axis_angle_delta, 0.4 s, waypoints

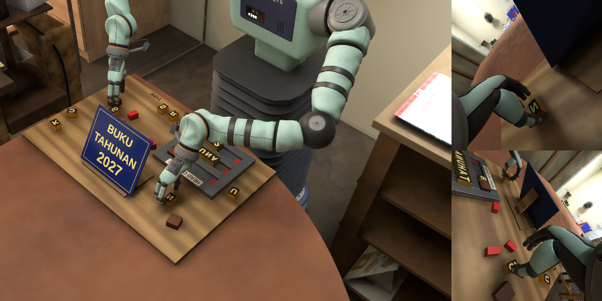R 429 -270 838, 0 0 -100, 87 50 0, 42, tips 13 12 105, 17 67 106, 4 67 105. L 569 83 794, 0 0 -100, -100 -8 0, 42, tips 12 -12 105, 18 -67 105, 3 -67 105. Base. Camera 1137 648 1771, -58 -41 -71, -64 76 9

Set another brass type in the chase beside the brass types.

right position: -0.1 0.0 0.0; rotation: 0.72 -0.43 -0.55 0.4; gripper: 4.3; thumb: 0.0 0.0 0.0; index: 0.0 0.0 0.0; middle: 0.0 0.0 0.0
left position: 0.0 0.2 -1.4; gripper: 3.1; thumb: 0.0 -0.6 0.0; index: 0.0 0.5 0.0; middle: 0.0 0.5 0.0
base: 0.0 0.1 0.0
